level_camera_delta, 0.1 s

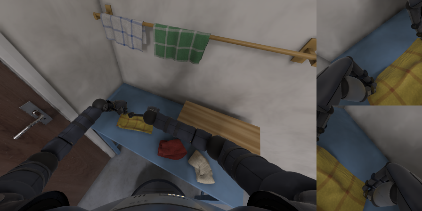R -53 675 421, -4 100 4, 7 -4 100, 0, tips 14 43 124, 22 52 126, 4 49 125, -12 51 122, -27 53 109. L -226 675 466, 6 100 1, -42 3 -90, 0, tips 15 -39 125, 22 -47 125, 4 -49 126, -13 -47 122, -28 -49 109. Base. Head 0 52. Camera 720, 0 79 61, 100 0 0

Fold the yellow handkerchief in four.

R498500503498500499504t500492500i500508501m500509501r500508500l499508500 L500500500499500499500t502483494i498508497m501506497r500500500l500500500 B500500500
